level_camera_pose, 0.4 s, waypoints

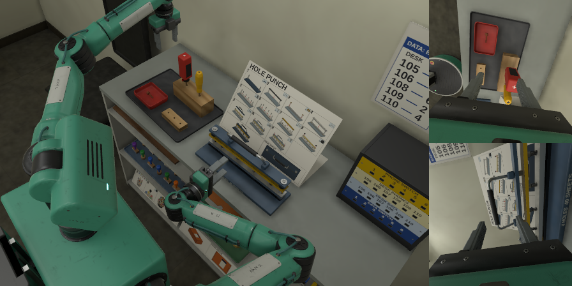R 62 988 702, 68 0 73, 0 100 0, 60. L -155 859 1194, 1 100 1, 75 -1 66, 66. Base. Camera 1151, 3 78 63, 100 -3 0
R516747425568500573500600500060 L461715549501600501575499566066 B500500500

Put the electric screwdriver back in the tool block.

L455713549501600500575499566066
